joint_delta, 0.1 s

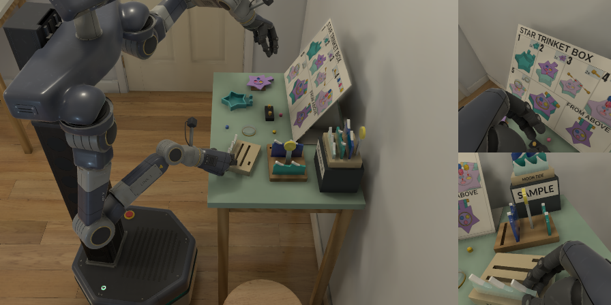R joints -85 -16 38 118 -14 -52 88, 389 43 45, 20 70 -68, 96 -26 1, 4, tips 15 37 124, 23 56 126, 7 56 126, -10 43 56, -22 42 51. L joints 64 98 -64 108 71 -100 116, 498 293 302, 35 -33 -88, -40 -90 18, 13, tips 15 -33 124, 24 -60 126, 6 -61 125, -10 -40 66, -22 -39 59. Torso joints 539. Base. Camera 513 -965 1103, -8 70 -71, 99 13 1

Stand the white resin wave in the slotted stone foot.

R500501501499501499498505t500497500i500503500m500503500r500500500l501499500 L500500500500500500500501t500501500i500500500m500500500r500500500l500500500 B500500500
